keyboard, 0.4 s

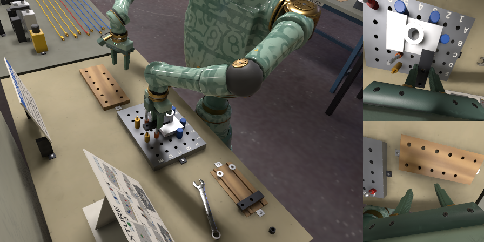R -197 683 1033, -1 100 0, -85 0 52, 56. L -18 710 722, 1 100 0, 54 -1 -84, 27. Base. Camera 1681, 7 69 72, 99 -10 0

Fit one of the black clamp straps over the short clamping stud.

L> f6 x12
